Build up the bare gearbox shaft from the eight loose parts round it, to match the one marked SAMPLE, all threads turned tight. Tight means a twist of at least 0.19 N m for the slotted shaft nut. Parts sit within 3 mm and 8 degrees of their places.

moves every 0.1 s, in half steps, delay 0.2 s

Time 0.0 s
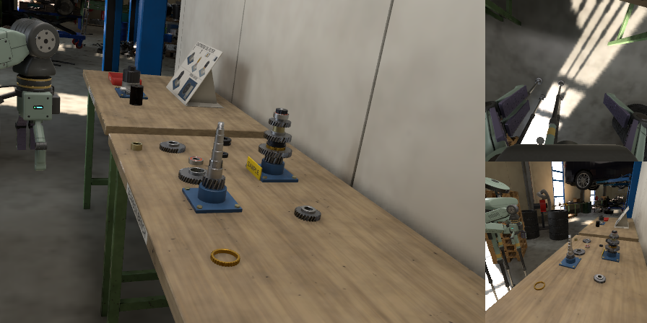C518 R405587492500600500553500415120e350552426

hold
B503501497
B513504489
B526508479
B538512468
B549515459
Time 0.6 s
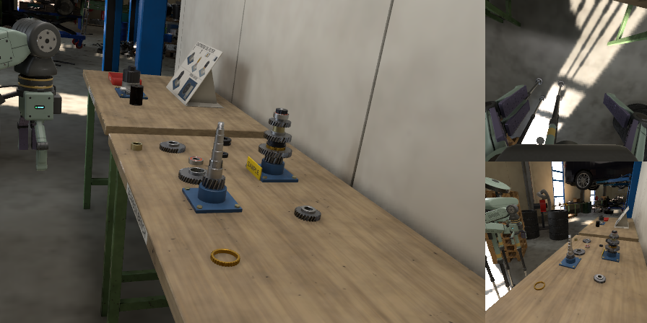C518 R407587492500600500552500414120e351552426

B557517453
B562518449
B564519447
B563519447
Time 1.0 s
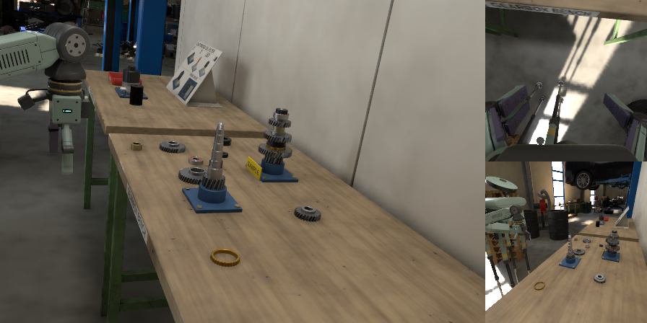C518 R423587493500600500541500409120e357552433

B559517450
B551515457
B542512464
B531510474
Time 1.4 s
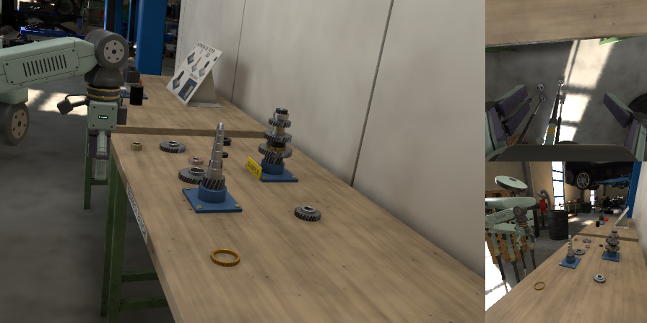C518 R441587492500600500527500404120e368552442

B518506485
hold
hold
hold
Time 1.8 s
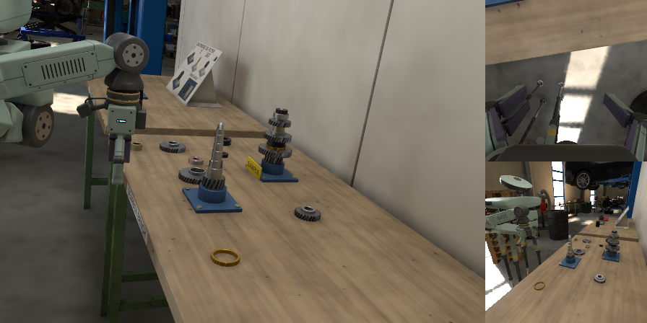C518 R450587490500600500521500402120e374552446

hold
hold
hold
hold
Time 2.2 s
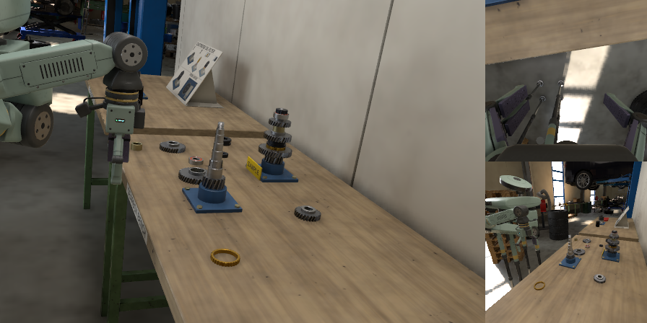C518 R449587490500600500521500402120e374552446

R515504496500502500460
R534510489500502500460
R563518481500504500460
R587526476500508500464
R601530472500510500500e574498502
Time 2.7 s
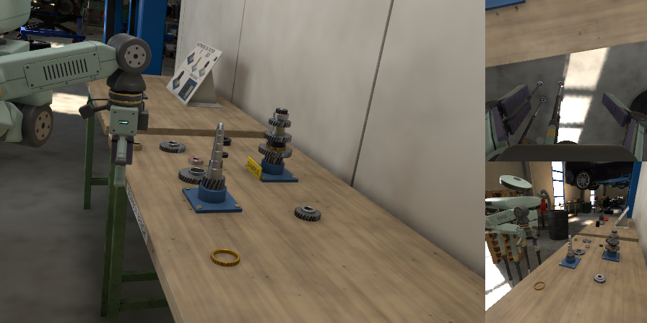C518 R451587489500600500520500402117e377552446

R605532470499508498500
R605532470499508498500
R606532469499508498500
R606530469499510498500
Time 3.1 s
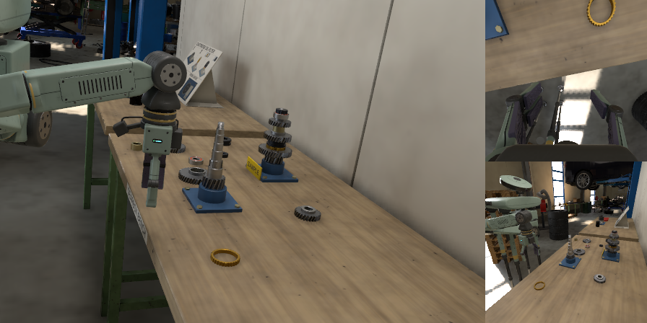C518 R471593483499600500515500401080e392552446

R606530469498510497500
R603530471499508496500
R596530471500508497500
R575524477499506498500
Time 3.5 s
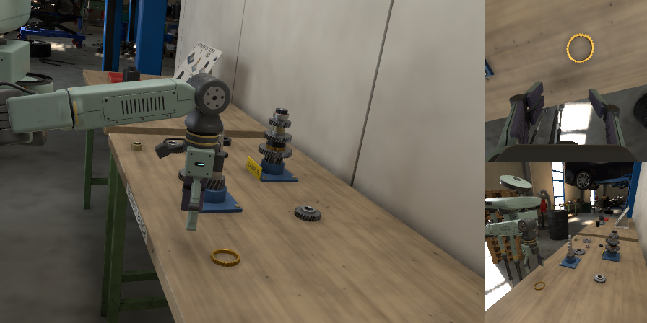C518 R493600477499600500508500400079e409555449

R551516485498504497500
R524506495498502497500
hold
hold
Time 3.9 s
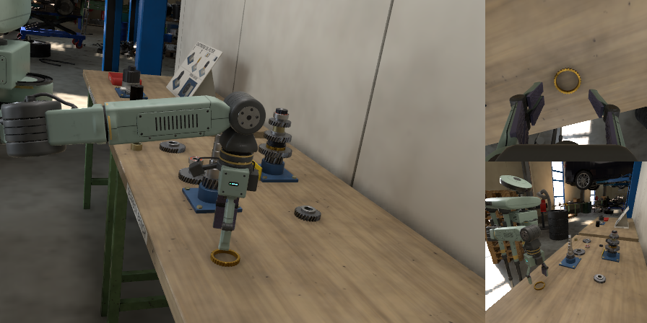C518 R508605472499600500504500400079e422558453

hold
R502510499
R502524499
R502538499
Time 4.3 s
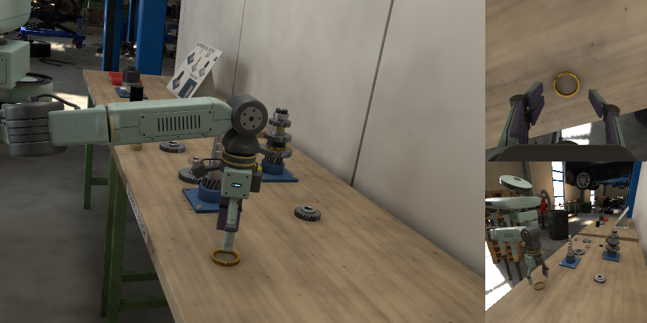C518 R509605472500600500503500400079e422558453

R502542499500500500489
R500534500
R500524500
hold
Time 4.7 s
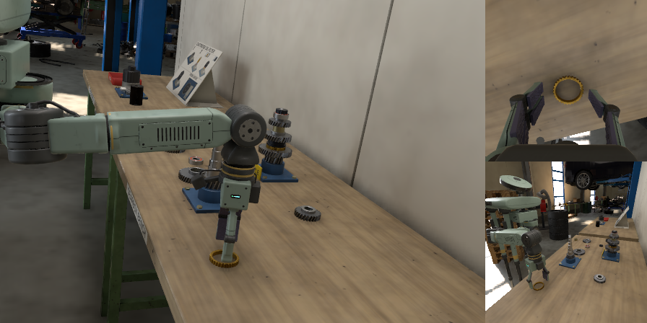C518 R510612471500600500503500400077e422562453

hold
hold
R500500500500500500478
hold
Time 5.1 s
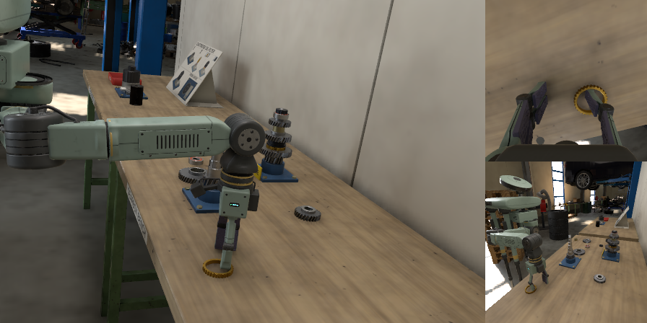C518 R510615471500600500503500400068e422563452

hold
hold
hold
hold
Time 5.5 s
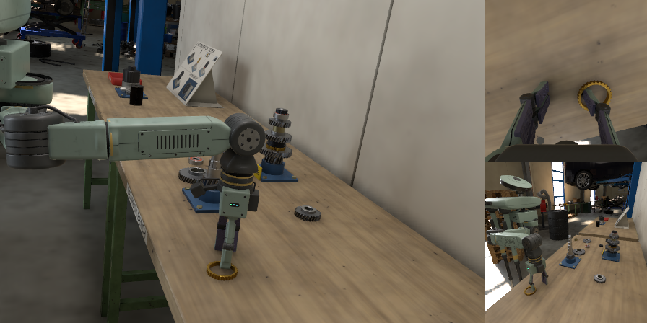C518 R510615471500600500503500400057e422563452

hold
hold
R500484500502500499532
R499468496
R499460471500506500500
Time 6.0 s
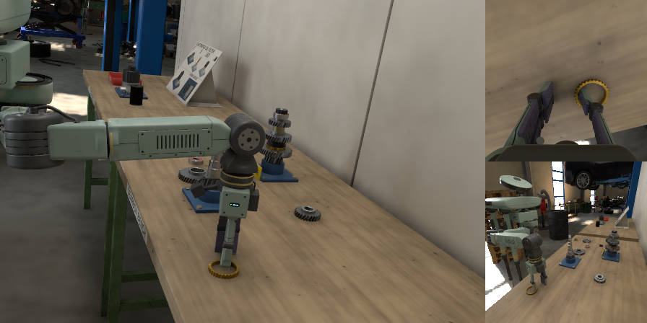C518 R510615471500600500503500400046e422563452

R499466448500510500500
R500476443500510500500
R499486456500508500500
R499494476
